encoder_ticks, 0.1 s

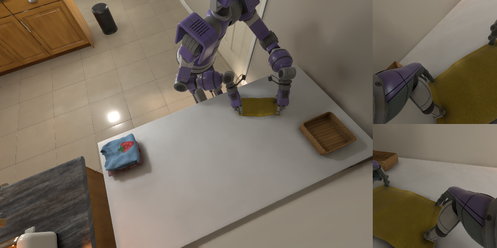R joints 2 12 -32 130 -33 -82 90, 337 -99 818, 28 29 -92, 65 -76 -4, 48, tips 16 5 125, 15 91 126, 6 44 74, -10 41 66. L joints 57 25 -51 90 45 -61 -6, 505 29 818, -2 3 -100, -64 77 4, 48, tips 15 -4 124, 15 -91 125, 7 -44 74, -10 -40 66. Torso joints 468. Base. Camera 565 -756 1833, -37 30 -88, 75 66 -9
2066,2190,1680,3532,1671,1115,3069,48,16,5,125,15,91,126,6,44,74,-10,41,66,2696,2330,1471,3074,2563,1349,1979,48,15,-4,124,15,-91,125,7,-44,74,-10,-40,66,468,0,0,2048

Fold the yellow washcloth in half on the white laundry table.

2063,2186,1675,3529,1665,1116,3071,59,15,-5,124,15,97,126,6,44,74,-10,41,66,2691,2336,1472,3078,2565,1351,1978,60,16,5,124,16,-96,125,7,-44,74,-10,-40,65,468,0,0,2048
